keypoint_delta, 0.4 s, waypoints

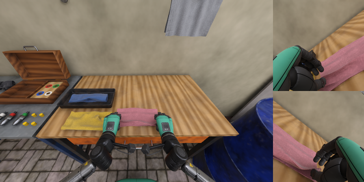R 118 479 280, 0 82 57, -1 -57 82, 16, tips 15 31 124, 21 62 125, 4 62 125, -13 62 122, -27 64 109. L -102 474 280, 1 83 56, 0 56 -83, 11, tips 15 -34 124, 21 -60 125, 5 -60 125, -13 -60 122, -27 -62 109. Base. Head 0 34. Camera 1311, 0 66 75, 100 0 0

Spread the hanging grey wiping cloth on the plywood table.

R500481491500508487500491512t500491500i500509500m500508500r500509500l500510500 L500481491500509486500491513t500509500i500491500m499490500r500490500l500490500 B500500500
